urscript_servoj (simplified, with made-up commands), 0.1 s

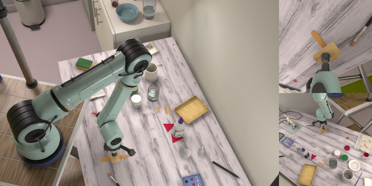R joints -43 70 2 137 3 -27 40, 497 77 38, 0 0 -100, 0 -100 0, 0. Camera 718 -503 1403, -11 57 -82, 98 21 2
servoj([-0.7421, 1.2245, 0.0278, 2.3914, 0.0563, -0.4729, 0.7013])
rq_move(255)

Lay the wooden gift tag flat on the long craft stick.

servoj([-0.7417, 1.2317, 0.0281, 2.3871, 0.0567, -0.4757, 0.7006])
